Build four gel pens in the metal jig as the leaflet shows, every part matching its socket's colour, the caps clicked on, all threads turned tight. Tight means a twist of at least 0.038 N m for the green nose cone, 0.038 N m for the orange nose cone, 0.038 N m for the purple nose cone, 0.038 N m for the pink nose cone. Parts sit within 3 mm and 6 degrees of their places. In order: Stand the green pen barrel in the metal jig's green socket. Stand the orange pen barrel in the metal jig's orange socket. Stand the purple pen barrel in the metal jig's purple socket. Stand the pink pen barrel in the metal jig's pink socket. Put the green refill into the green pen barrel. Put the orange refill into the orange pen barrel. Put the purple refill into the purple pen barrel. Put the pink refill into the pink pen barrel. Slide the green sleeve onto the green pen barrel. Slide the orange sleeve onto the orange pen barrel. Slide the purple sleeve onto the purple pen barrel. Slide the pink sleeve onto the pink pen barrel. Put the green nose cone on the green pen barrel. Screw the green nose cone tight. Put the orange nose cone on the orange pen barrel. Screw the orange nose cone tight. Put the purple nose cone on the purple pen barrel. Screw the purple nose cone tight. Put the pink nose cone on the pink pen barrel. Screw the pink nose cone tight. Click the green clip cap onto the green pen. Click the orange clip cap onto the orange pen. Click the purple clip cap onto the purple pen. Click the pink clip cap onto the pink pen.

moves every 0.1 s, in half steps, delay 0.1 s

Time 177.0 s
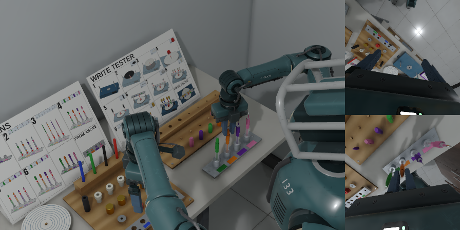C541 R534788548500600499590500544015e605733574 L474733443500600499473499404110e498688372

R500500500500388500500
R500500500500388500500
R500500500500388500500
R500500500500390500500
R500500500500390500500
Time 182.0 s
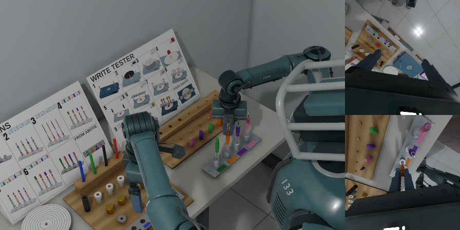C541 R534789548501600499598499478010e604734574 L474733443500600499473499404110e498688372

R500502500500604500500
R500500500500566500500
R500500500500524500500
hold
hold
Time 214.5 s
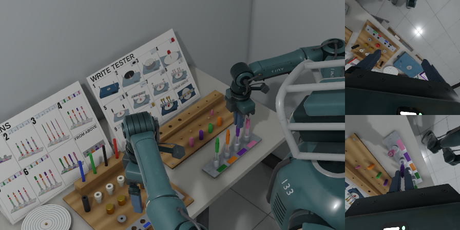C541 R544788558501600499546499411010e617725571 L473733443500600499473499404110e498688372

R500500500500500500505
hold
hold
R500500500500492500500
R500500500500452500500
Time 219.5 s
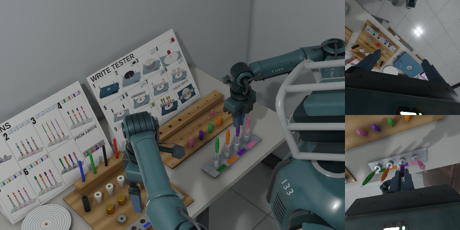C541 R544788558501600499580500560010e617725571 L473733443500600499473499404110e498688372

R500500500500614500500
R500500500500606500500
R500500500500566500500
R500500497500524500500
hold
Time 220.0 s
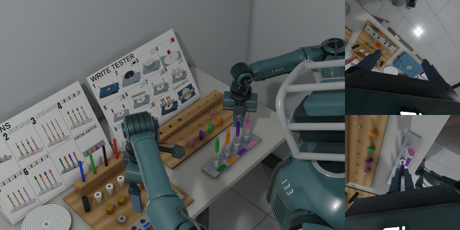C541 R544788558500600500599500484010e617725571 L474733443500600499473499404110e498688372

R500500500
R500500500500496500500
R500500500500474500500
R500500500500454500504
R500500500498464499500
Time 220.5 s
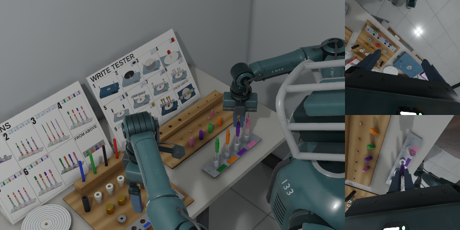C541 R544788558500600500600500496010e617725571 L474733443500600499473499404110e498688372

R500500500500486500514
hold
hold
hold
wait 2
R500480500
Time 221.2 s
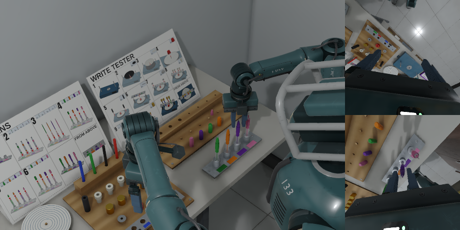C541 R544788558500600500600500507024e617725571 L473733443500600499473499404110e498688372

R499462504500494500500
R490466526498460499500
R478480553498424499500
R472502566500406500500
R471520570500402500500
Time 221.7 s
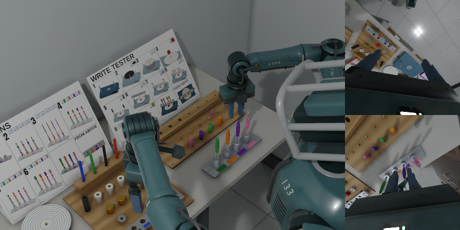C541 R540782565500600499590500543024e616725571 L474733443500600499473499404110e498688372

R472532571501400498500
R472536571501400498500
R472540569502400501500
R472542566502400501500
R475544566502400501500
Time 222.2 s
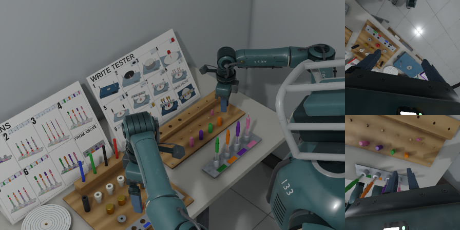C541 R533791584501600500520500598024e608731573 L473733443500600499473499404110e498688372

R473546564500400500500e461522506
R473548564500400500500
R474546560502408501500
R479548551502434501500
R484540539502466501500
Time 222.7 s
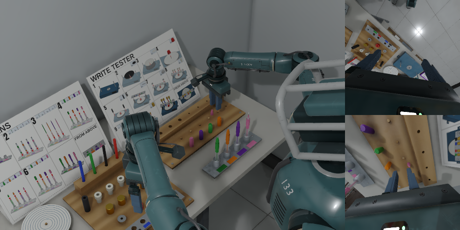C541 R527804601500600500438500578024e597738574 L473733443500600499473499404110e498688372

R490524523500486500500
hold
hold
hold
hold
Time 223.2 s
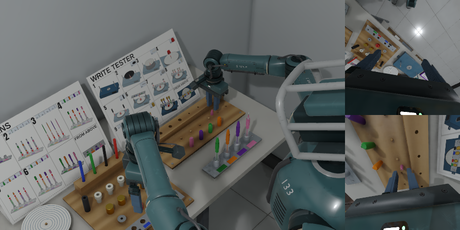C541 R525808606500600500430500571024e591742574 L474733443500600499473499404110e498688372

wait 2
R500516500
R498532499
R500536497
R501530498
R500518500
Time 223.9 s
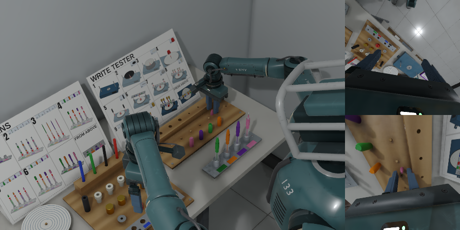C541 R525814605501600500430500572024e591743574 L473733443500600499473499404110e498688372

hold
hold
R500500500500500500483
hold
hold
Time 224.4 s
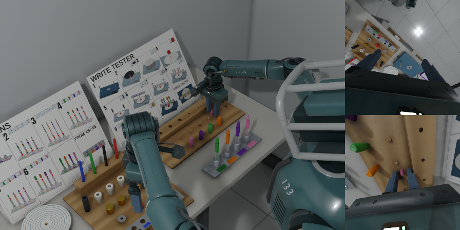C541 R525816605500600500430500572021e590744573 L474733443500600499473499404110e498688372

hold
hold
hold
R500486500500500500496
R501468498502496501500
R509442489502478501500
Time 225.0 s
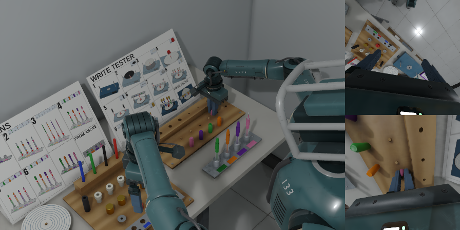C541 R525815605500600500430500572010e591744574 L473733443500600499473499404110e498688372

R518422476500456500500
R531416461498446499500
R539422449498442499500
R546430442500442500500
R549436434498442499500
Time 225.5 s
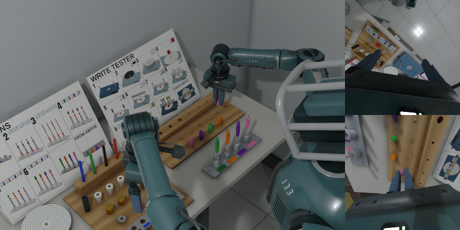C541 R531796598500600501409500540010e602735574 L473733443500600499473499404110e498688372

R552444431498442499500
R555450431498442499500
R557458428498442499500
R556466427498446499500
R548484436498462499500
